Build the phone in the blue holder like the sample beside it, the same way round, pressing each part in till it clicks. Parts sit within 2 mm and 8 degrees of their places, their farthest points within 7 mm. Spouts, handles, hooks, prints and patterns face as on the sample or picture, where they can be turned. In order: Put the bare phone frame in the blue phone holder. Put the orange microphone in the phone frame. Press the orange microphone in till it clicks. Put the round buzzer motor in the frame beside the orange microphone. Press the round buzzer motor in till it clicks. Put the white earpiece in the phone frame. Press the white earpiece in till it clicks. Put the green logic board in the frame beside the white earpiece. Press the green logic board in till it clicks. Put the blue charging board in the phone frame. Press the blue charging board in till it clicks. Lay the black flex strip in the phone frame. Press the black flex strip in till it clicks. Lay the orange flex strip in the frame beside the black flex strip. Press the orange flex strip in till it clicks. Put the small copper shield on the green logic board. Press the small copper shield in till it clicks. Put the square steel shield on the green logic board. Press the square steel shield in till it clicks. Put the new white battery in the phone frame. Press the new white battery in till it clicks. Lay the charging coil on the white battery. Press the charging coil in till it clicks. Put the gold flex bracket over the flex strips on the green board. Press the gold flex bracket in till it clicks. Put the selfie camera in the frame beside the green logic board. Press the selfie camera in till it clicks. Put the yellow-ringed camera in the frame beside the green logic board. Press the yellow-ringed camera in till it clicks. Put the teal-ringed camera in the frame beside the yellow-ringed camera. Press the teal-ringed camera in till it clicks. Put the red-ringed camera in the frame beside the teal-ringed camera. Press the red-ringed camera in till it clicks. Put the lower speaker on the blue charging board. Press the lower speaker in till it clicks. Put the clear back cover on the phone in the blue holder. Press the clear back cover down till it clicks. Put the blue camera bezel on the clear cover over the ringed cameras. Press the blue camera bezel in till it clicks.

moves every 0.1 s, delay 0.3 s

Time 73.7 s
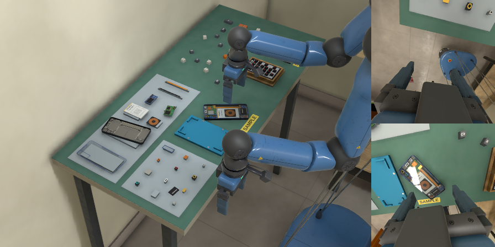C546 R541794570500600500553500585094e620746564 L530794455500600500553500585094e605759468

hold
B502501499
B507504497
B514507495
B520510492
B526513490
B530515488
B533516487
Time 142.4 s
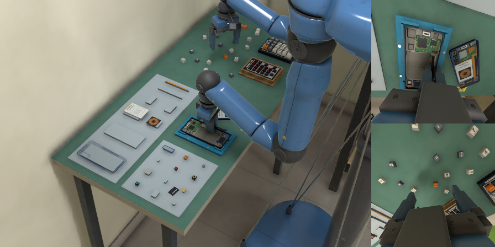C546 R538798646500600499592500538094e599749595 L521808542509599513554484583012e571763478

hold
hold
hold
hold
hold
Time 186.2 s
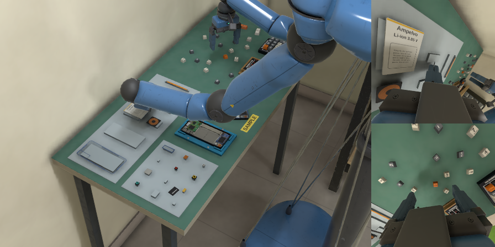C546 R538798646500600499592500538094e599749595 L472807576527574561527433570000e525747503

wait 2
L501501499
L501503499
L500503500
L500502500
hold
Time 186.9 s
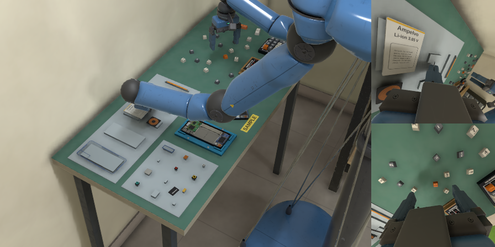C546 R538798646500600499592500538094e599749595 L472808576527575561527433570000e525747503

hold
hold
L500500500500500500510
L500500500500500500509
L500499500
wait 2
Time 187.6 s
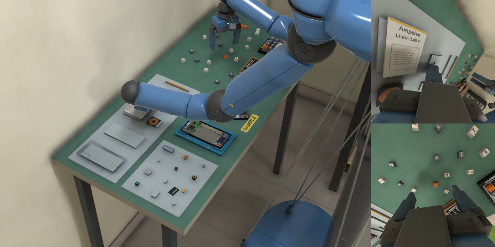C546 R538798646500600499592500538094e599749595 L472809576527575561527433570000e525747503

hold
hold
hold
hold
hold
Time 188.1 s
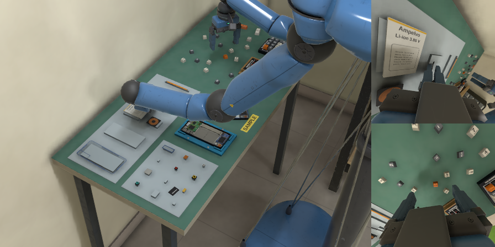C546 R538798646500600499592500538094e599749595 L472809576527575561527433570009e525747503

hold
hold
hold
L500499498
L499498496
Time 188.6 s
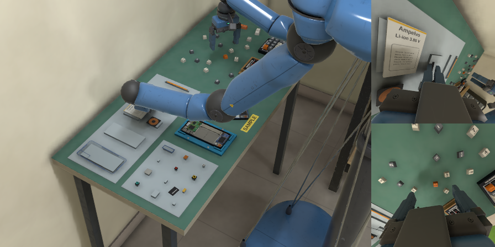C546 R538798646500600499592500538094e599749595 L472809576527575561527433570009e525747503

L498495493499500500500
L498492492496500501500
L501493495490500504500
L505496499485500506507
L507497501484500507500
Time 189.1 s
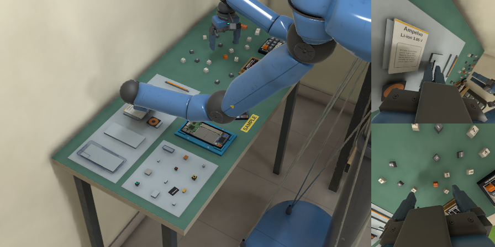C546 R538798646500600499592500538094e599749595 L471808574527576560527435571009e525747503

L507498501483500507517
L507499501483500507500
L506499501484500507500
L506500500483499506500
L506499500483499506500
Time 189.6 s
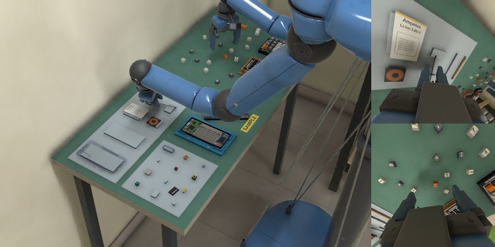C546 R538798646500600499592500538094e599749595 L474806573516592536533461586026e530749506

L507499501485500506500
L506499501488501506500
L504499500491500504500
L502500500495500502500
L501500499498500501500
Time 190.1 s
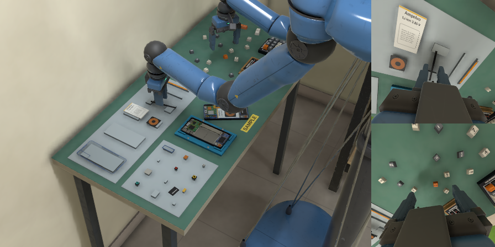C546 R538798646500600499592500538094e599749595 L477805574503600507536492593026e533747514

L500500499499500500500
L500500500
hold
hold
hold
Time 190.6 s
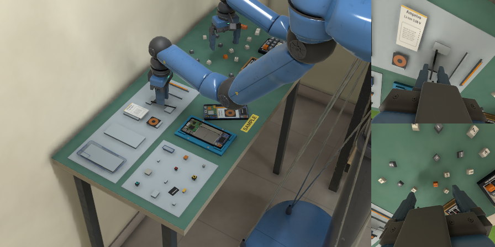C546 R538798646500600499592500538094e599749595 L478805573500600500536500593026e534747516

hold
hold
hold
hold
hold
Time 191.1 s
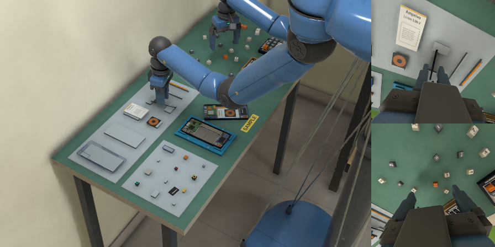C546 R538798646500600499592500538094e599749595 L478805574500600500536500593026e534746516

hold
hold
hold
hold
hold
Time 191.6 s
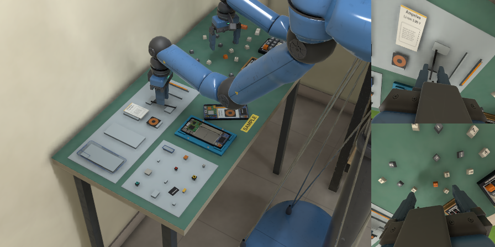C546 R538798646500600499592500538094e599749595 L478805574500600500536500593026e534746516

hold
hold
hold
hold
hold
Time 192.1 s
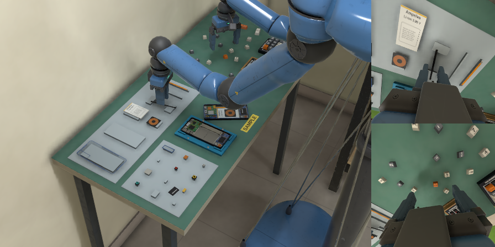C546 R538798646500600499592500538094e599749595 L478805574500600500536500593026e534746516

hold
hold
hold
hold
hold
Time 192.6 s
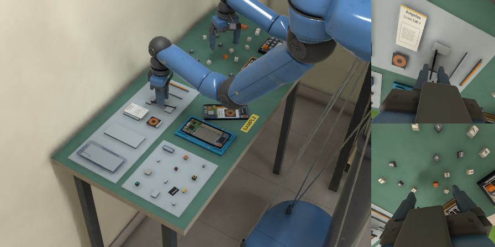C546 R538798646500600499592500538094e599749595 L478805574500600500536500593026e534746516

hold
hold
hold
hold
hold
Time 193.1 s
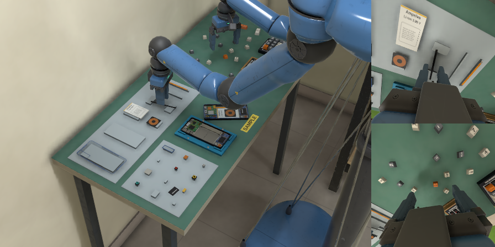C546 R538798646500600499592500538094e599749595 L478805574500600500536500593026e534746516

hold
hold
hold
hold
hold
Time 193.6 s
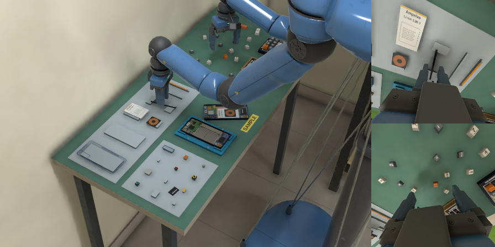C546 R538798646500600499592500538094e599749595 L478805574500600500536500593026e534746516

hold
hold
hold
L500504500500501500488
L500509500
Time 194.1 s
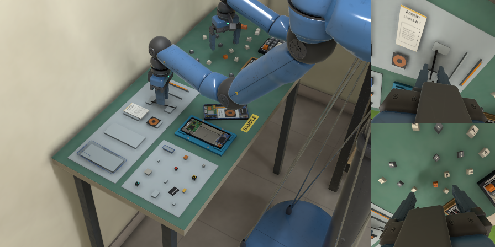C546 R538798646500600499592500538094e599749595 L478805574500600500536500593026e534746516

L500511500
L500511500
L500508500
L500504500
L500502500
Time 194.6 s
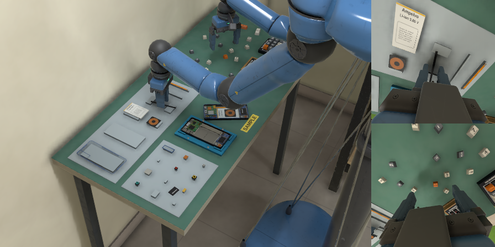C546 R538798646500600499592500538094e599749595 L478809574500600500537500593019e534746517

hold
hold
L500499500500500500486
hold
hold
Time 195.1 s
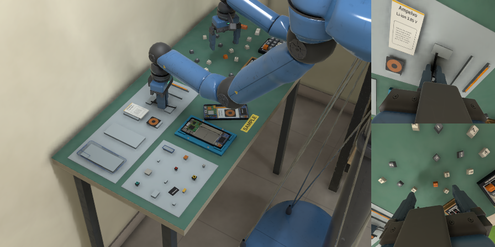C546 R538798646500600499592500538094e599749595 L478812574500600500537500593014e533746517

hold
hold
hold
hold
hold
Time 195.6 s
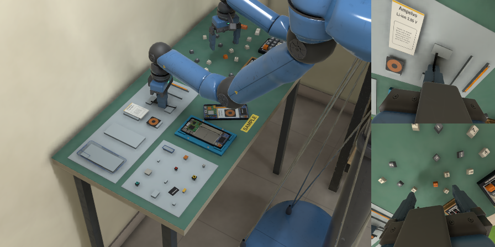C546 R538798646500600499592500538094e599749595 L478811574500600500537500593005e533746517

L501498500
L501495500501500500500
L500492500503500499500
L500490499506500498500
L500489499511500496500
L500487500517500493500
L500486500524500491500
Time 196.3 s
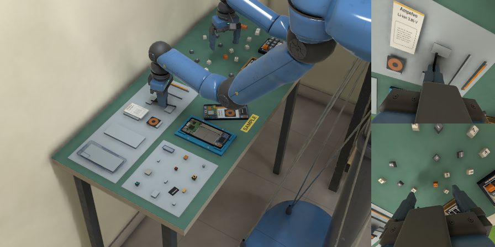C546 R538798646500600499592500538094e599749595 L478809574501600503537497593005e534747515

L500487499528500490500
L500489499530500489500
L500490500531500488500
L501492501531500488500
L500494501530500489500
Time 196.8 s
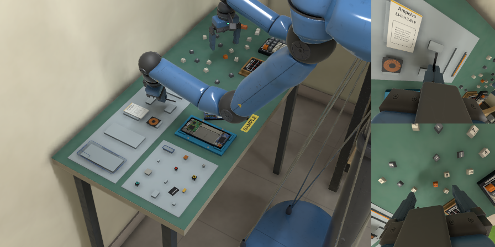C546 R538798646500600499592500538094e599749595 L478803574515592537534460585005e534751505

L500497500526500491500
L500498500520500493500
L500499500514499495500
L500499500508499497500
L501499500504500498500
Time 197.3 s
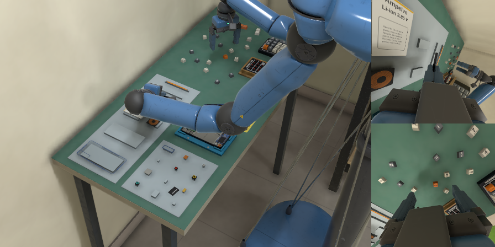C546 R538798646500600499592500538094e599749595 L478799574532553579520415549005e531752496

hold
hold
L500500500
hold
hold
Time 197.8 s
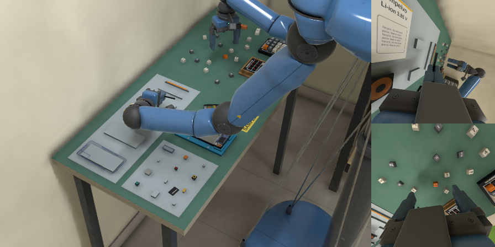C546 R538798646500600499592500538094e599749595 L478799574534539586514408536005e529751495

hold
L501498500503500499500
L501496500507500498500
L500496500507500498500
L500498500505500498500
L500499500
hold
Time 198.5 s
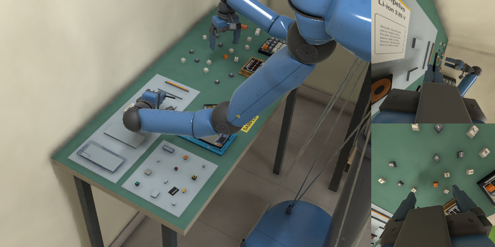C546 R538798646500600499592500538094e599749595 L478798574535532588512405530005e528751495

hold
L500500500500500500510
L500500500500500500504
hold
hold
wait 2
